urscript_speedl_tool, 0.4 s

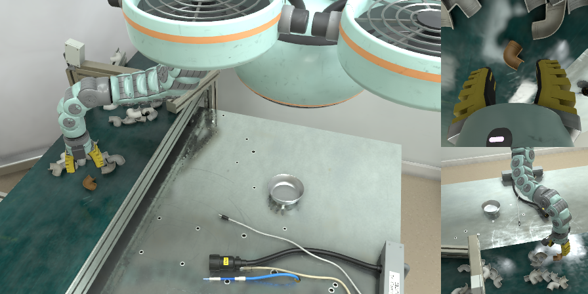R -415 891 890, 1 100 -4, 96 0 28, 54. Camera 1107, -1 68 73, 100 1 0

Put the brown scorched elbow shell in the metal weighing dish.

speedl(in_tool([0.001, 0.000, 0.039, 0.00, 0.00, 0.00]), a=5)
rq_move(100)
